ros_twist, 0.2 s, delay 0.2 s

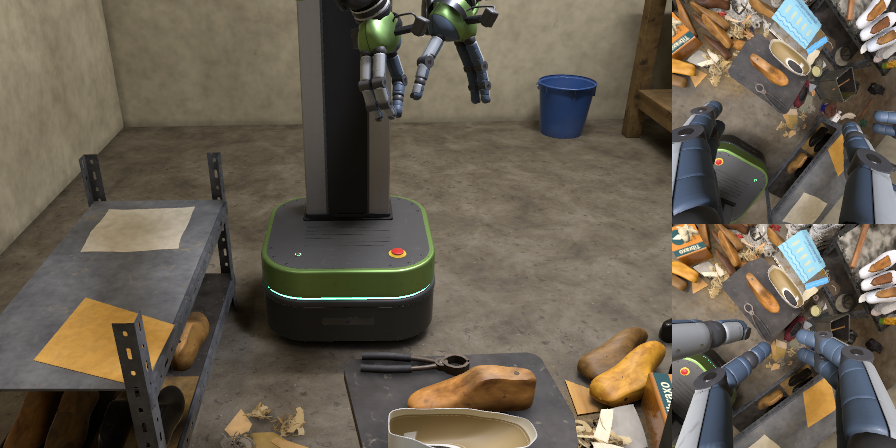R 678 80 820, 29 15 -95, 86 -48 19, 28, tips 0 -23 145, 12 22 147, -12 22 147. L 612 184 825, 33 -3 -94, 56 -80 22, 126, tips 0 75 145, 12 -74 147, -12 -74 147. Camera 1694 23 1129, -89 -3 -45, -2 100 -2

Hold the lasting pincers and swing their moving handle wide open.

right_twist: {linear: {x: 0.000, y: 0.000, z: -0.037}, angular: {x: 0.00, y: 0.00, z: 0.00}}
right_gripper: {position: 0.028}
right_thumb: {thumb_x: 0.000, thumb_y: 0.000, thumb_z: 0.000}
right_index: {index_x: 0.000, index_y: 0.000, index_z: 0.000}
right_middle: {middle_x: 0.000, middle_y: 0.000, middle_z: 0.000}
left_twist: {linear: {x: -0.002, y: 0.001, z: -0.034}, angular: {x: 0.00, y: 0.00, z: 0.00}}
left_gripper: {position: 0.126}
left_thumb: {thumb_x: 0.000, thumb_y: 0.000, thumb_z: 0.000}
left_index: {index_x: 0.000, index_y: 0.000, index_z: 0.000}
left_middle: {middle_x: 0.000, middle_y: 0.000, middle_z: 0.000}
